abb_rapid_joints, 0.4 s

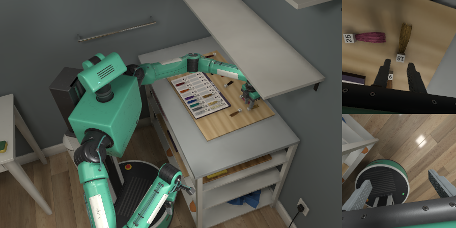R joints 47 51 -41 132 77 -116 67, 425 -254 103, 1 -1 -100, -1 -100 1, 110. L joints 66 51 -59 75 73 -97 62, 674 452 57, -1 -1 -100, 69 -72 0, 32. Torso joints 546. Base. Camera 689 -875 1389, -24 64 -73, 96 28 -7
T_ROB_R: MoveAbsJ [46.7,51.3,-41.4,132.3,76.9,-115.7,67.2], vmax, fine, tool0;
T_ROB_R: g_MoveTo 110.0;
T_ROB_L: MoveAbsJ [65.9,51.2,-58.8,74.6,72.9,-97.2,62.2], vmax, fine, tool0;
T_ROB_L: g_MoveTo 32.3;
Set_torso [546.0];
Set_base [0.0,0.0,0.0];

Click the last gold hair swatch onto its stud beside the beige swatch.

T_ROB_L: MoveAbsJ [66.1,50.4,-59.1,73.4,71.9,-96.5,61.7], vmax, fine, tool0;
Set_base [0.0,0.1,0.0];
